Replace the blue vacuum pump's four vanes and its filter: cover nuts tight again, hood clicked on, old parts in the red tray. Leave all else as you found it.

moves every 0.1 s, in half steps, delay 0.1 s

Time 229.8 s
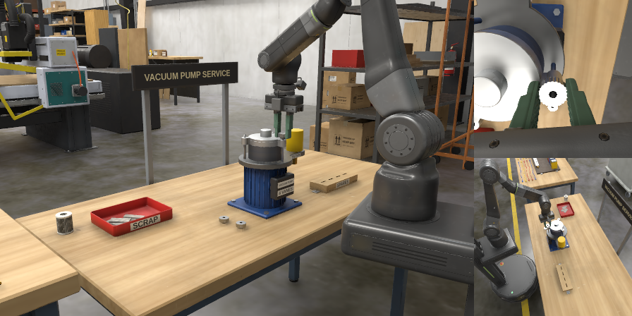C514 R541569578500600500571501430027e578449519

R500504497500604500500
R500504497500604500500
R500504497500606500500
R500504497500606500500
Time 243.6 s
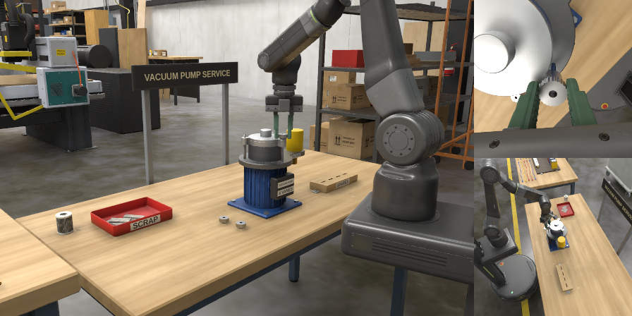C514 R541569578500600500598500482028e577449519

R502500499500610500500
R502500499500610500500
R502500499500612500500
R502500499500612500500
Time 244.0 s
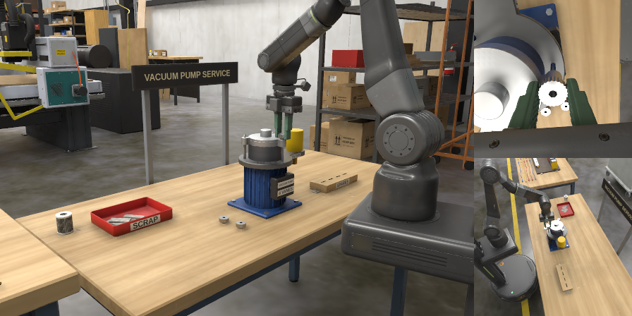C514 R541569578500600500554500416028e577449519

R502500499500610500500
R502500499500610500500
R502500499500604500510
R502500499500566500508
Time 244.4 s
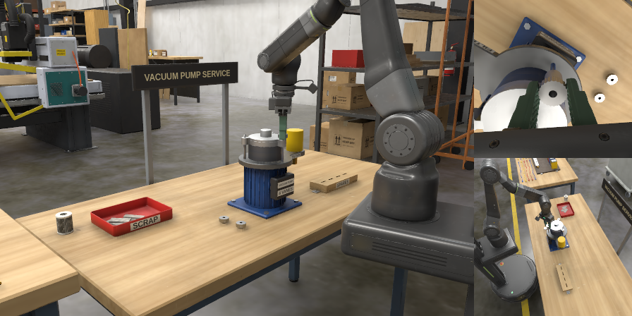C514 R541569578500600500474500403028e577449519

hold
hold
hold
hold
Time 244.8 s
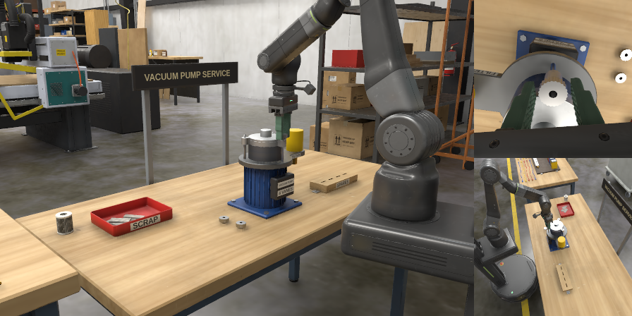C514 R541569578500600500448500415037e577449519

hold
hold
R500498497500454500500
R500498497500408500500
R502500499500390500500
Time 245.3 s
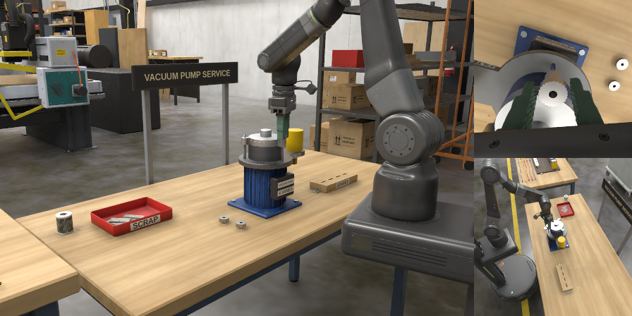C514 R541569578500600500469500405036e577449519

R502500499500390500500
R502498499500390500500
R502498499500390500500
R502498499500388500500
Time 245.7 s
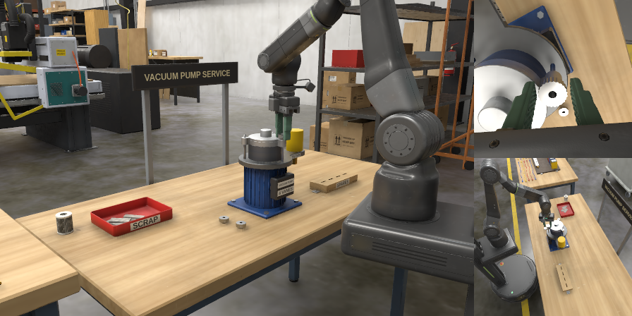C514 R541569578500600500549500413036e577449519

R500500497500388500500
R500500497500390500500
R500500500500390500500
R500498500500390500500
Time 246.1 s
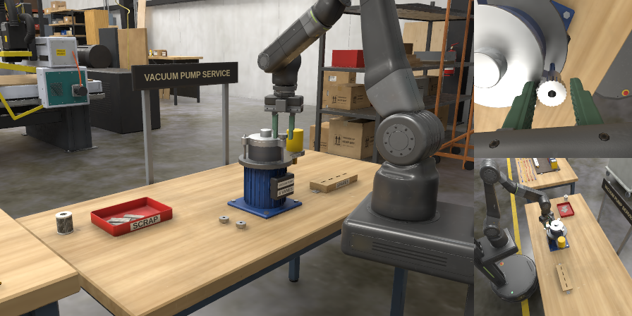C514 R541569578500600500597500477036e577449519

R502498499500388500500
R500498497500388500500
R502500499500390500500
R502500499500390500500
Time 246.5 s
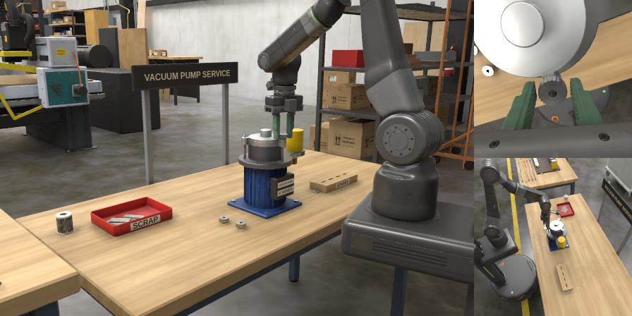C514 R541569578500600500582500557036e577449519

R502498499500390500500
R500498497500388500500
R502498499500388500500
R502500499500390500500
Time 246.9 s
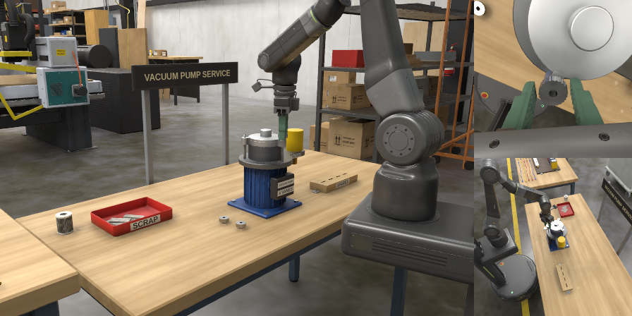C514 R541569578500600500514500599036e577449519

R502500499500390500500
R500500497502388499500
R500498497502388499500
R502498499500390500500
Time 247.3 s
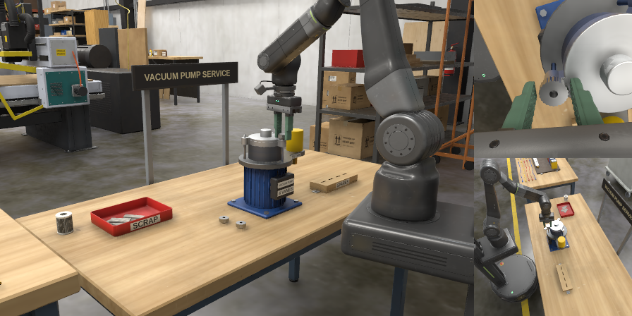C514 R541569578500600500436500577036e577449519

R500498500498390501500
R500500500500390500500
R502500499500390500500
R500498497500388500500
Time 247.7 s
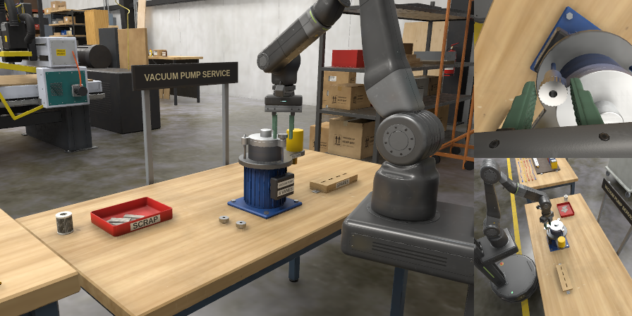C514 R541569578500600500400500505036e577449519

R502498499500396500482
R502498499500438500500
R502500499500488500500
R502500499500544500500
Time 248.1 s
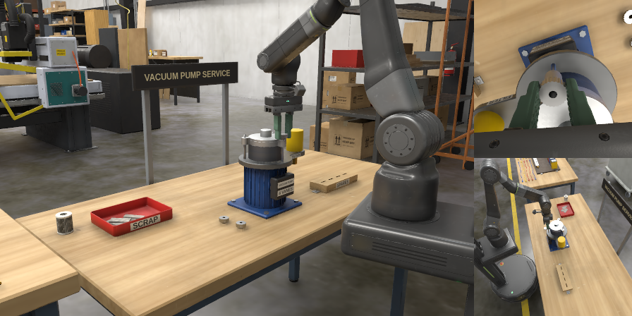C514 R541569578500600500414500449027e577449519

R502500499500588500500
R502500499500608500500
R502500499500612500500
R502500499500610500500
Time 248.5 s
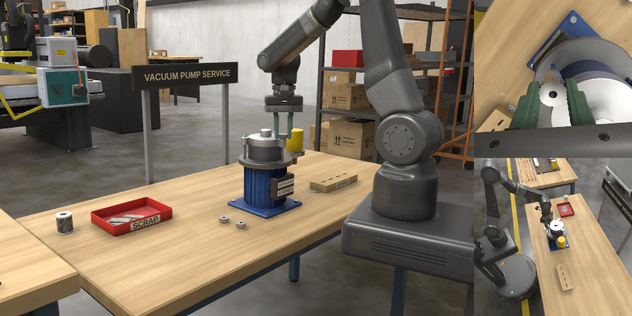C514 R541569578500600500401500511027e577449519

R502500499500610500500
R502500499502610499500
R502500499502610499500
R503500498502612499500
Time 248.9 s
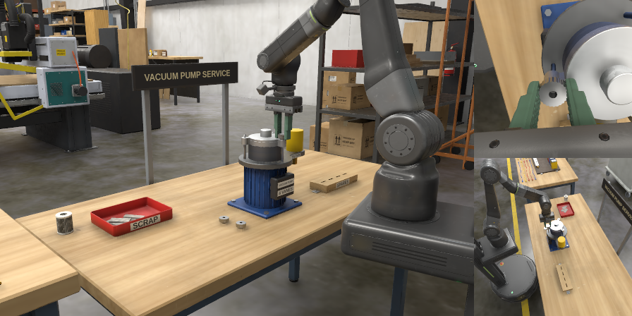C514 R541569578500600500440500580027e577449520

R503500498500612500500
R503500498500610500500
R503500498502610499500
R503500498500610500500
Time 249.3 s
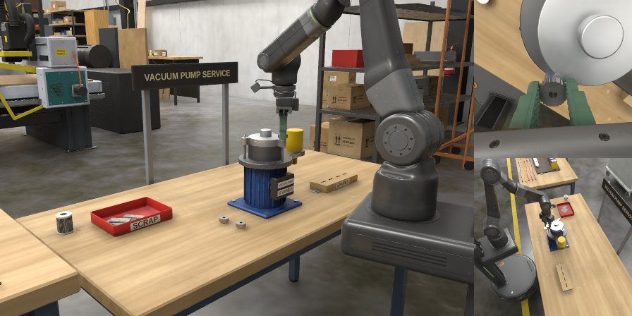C514 R541569578500600500519500598027e577449519

R503500498500610500500
R503500498500610500500
R503500498500612500500
R503500498500612500500
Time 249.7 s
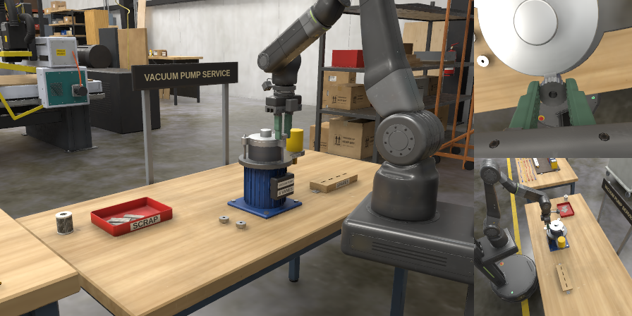C514 R541569578499600500585501553027e577449519

R503500498500610500500
R502500496500610500500
R502500496500610500500
R502500496500610500500
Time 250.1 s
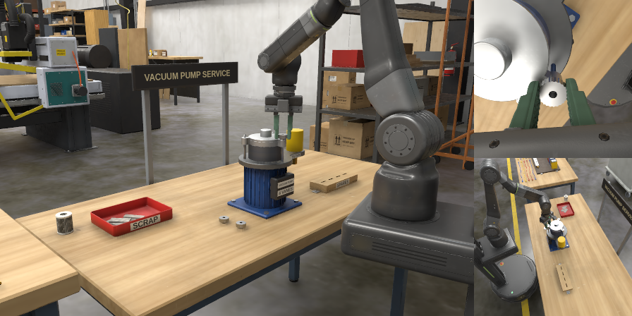C514 R541570578499600500596501473027e577449519

R502500496500610500500
R500500497500612500500
R500500497500612500500
R500500497500610500500
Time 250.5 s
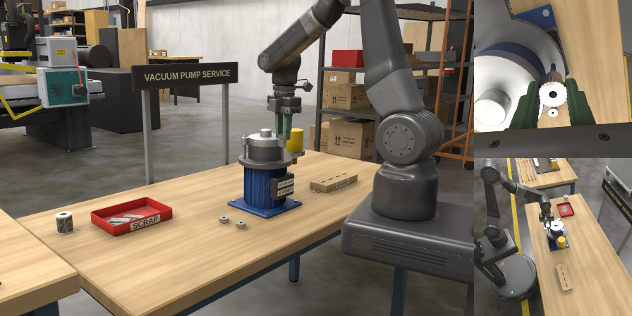C514 R541570578500600500545501411027e577449519

R500500497500610500500
R502500499500610500500
R502500499500604500510
R502500499500566500500
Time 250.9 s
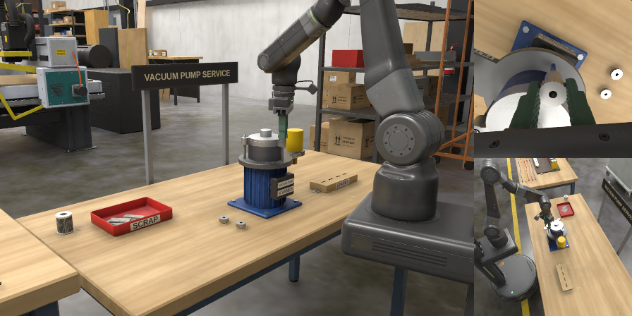C514 R541570578500600500465500406027e577449519

hold
hold
hold
hold
R498474497500492500500
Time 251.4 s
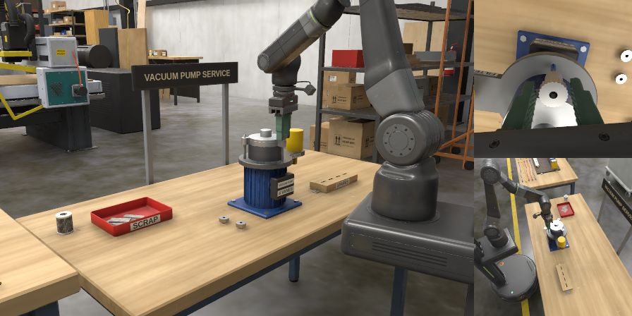C514 R541570578500600500448500415037e577449519

R492452493500482500509
R473454483500464500500
R450472472500444500500
R434500464500426500500
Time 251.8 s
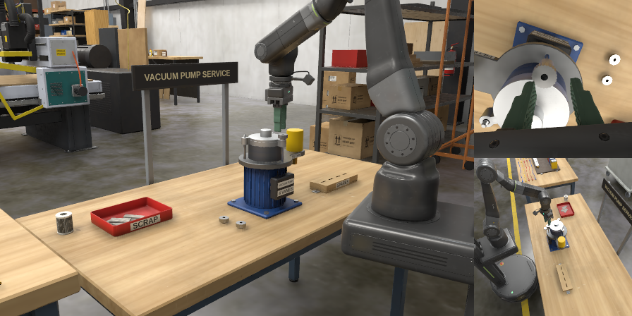C514 R537562576500600500466500406037e579448516

R427522462500414500500
R431536464498410501500
R438542466498408501500
R445546469500408500500
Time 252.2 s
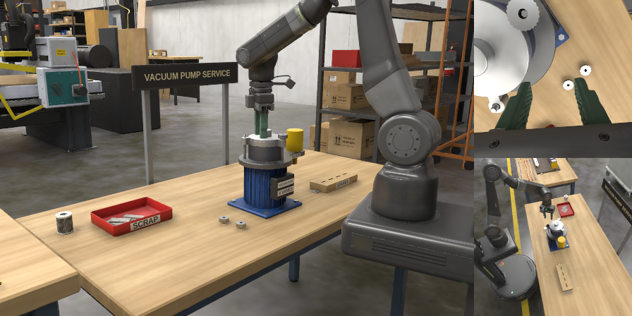C514 R522567568500600500529500404046e572450515

R450548472500408500500
R454550474498410501500
R458552476498410501500
R462556479500408503500
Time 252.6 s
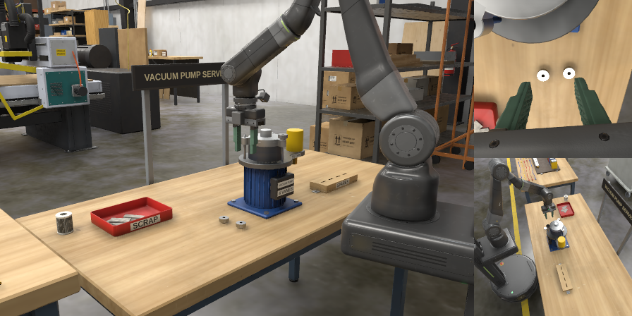C514 R510578563500600500583500445046e561454517

R465558479500408503500
R467560479500408500500
R469564481500408500500
R471568484500408500500
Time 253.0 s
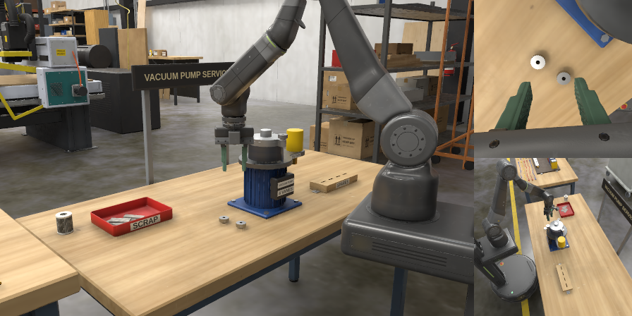C514 R502591558500600500599500511046e549461519

R475574486500410500500
R481582487498410501500
R484586489498412501500
R490578493501424502500
